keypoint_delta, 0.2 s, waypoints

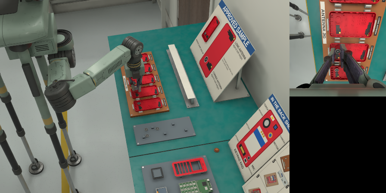R -101 1158 1258, -1 100 9, 98 -1 19, 13. Base. Camera 1203, -4 70 72, 100 5 0

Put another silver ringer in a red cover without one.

R498507502505500503496500500
